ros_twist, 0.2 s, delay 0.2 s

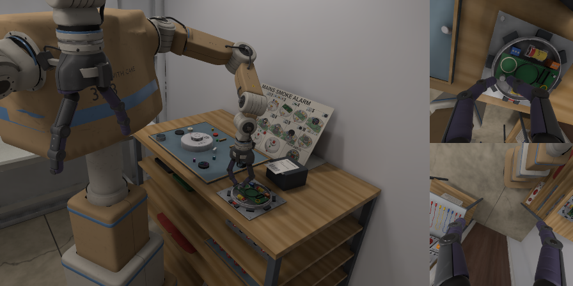R 291 -288 464, 0 0 -100, 0 100 0, 126, tips 0 -74 146, 0 74 147. L 330 322 49, 0 1 -100, 99 -10 0, 17, tips 0 17 146, 0 -16 147. Base. Camera 657 -624 707, -37 81 -45, 90 44 5

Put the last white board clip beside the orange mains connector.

right_twist: {linear: {x: -0.002, y: 0.002, z: 0.001}, angular: {x: 0.00, y: 0.00, z: 0.00}}
right_gripper: {position: 0.126}
right_thumb: {thumb_x: 0.000, thumb_y: 0.000, thumb_z: 0.000}
right_index: {index_x: 0.000, index_y: 0.000, index_z: 0.000}
left_twist: {linear: {x: -0.092, y: 0.106, z: 0.031}, angular: {x: 0.01, y: 0.00, z: 1.18}}
left_gripper: {position: 0.017}
left_thumb: {thumb_x: 0.000, thumb_y: 0.000, thumb_z: 0.000}
left_index: {index_x: 0.000, index_y: 0.000, index_z: 0.000}
cmd_vel: {linear: {x: 0.000, y: 0.000}, angular: {z: 0.00}}
